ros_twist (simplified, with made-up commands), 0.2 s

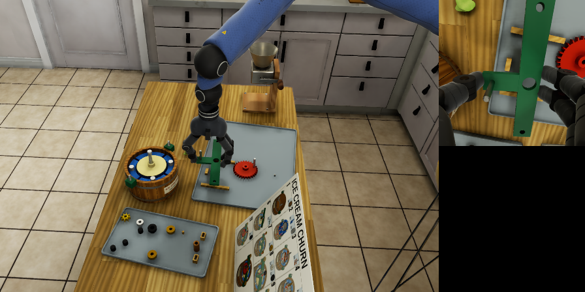R 785 -246 79, 0 1 -100, -99 -16 0, 73, tips 0 -48 176, 15 47 178, -15 47 178. Base. Camera 581 627 947, 14 -73 -67, -98 -20 1

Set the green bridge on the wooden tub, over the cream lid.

twist: {linear: {x: 0.161, y: 0.059, z: 0.212}, angular: {x: -0.01, y: 0.04, z: -0.66}}
gripper: {position: 0.058}
thumb: {thumb_x: 0.000, thumb_y: 0.000, thumb_z: 0.000}
index: {index_x: 0.000, index_y: 0.000, index_z: 0.000}
middle: {middle_x: 0.000, middle_y: 0.000, middle_z: 0.000}
cmd_vel: {linear: {x: 0.000, y: 0.000}, angular: {z: 0.00}}
